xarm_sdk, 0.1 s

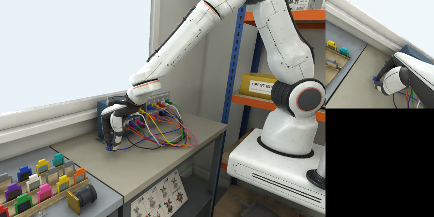R 576 310 48, 1 7 -100, 99 -14 0, 0, tips 22 52 176, 23 82 178, 9 64 89, -15 61 80, -31 59 72. Base. Camera 6 783 427, 56 -77 -30, -79 -61 6
arm.set_servo_cartesian([576.2, 310.1, 47.8, -179.9, -4.0, 81.8])
arm.set_gripper_position(0)
arm.move_thumb(21.5, 51.9, 176.4)
arm.move_index(22.6, 81.7, 178.1)
arm.move_middle(9.3, 64.0, 88.7)
arm.move_ring(-14.7, 61.3, 79.5)
arm.move_little(-31.0, 59.3, 72.0)
base.move(0.0, 0.0, 0.0)

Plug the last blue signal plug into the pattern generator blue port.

arm.set_servo_cartesian([571.7, 309.7, 43.0, -179.7, -7.5, 81.3])
arm.move_thumb(23.6, 65.9, 171.4)
arm.move_index(24.6, 66.7, 173.2)
arm.move_middle(9.2, 63.7, 88.7)
arm.move_ring(-15.1, 61.8, 79.1)
arm.move_little(-30.3, 59.2, 72.0)
